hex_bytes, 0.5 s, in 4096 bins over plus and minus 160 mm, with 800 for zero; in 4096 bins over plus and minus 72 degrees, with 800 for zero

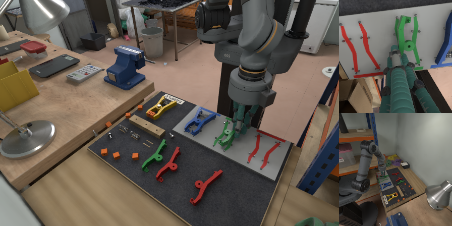R 187 471 450, 0 100 0, -100 0 2, 16. Base. Camera 529, -4 65 76, 100 7 0

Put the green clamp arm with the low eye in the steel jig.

7807E6896805808741EDB800800800
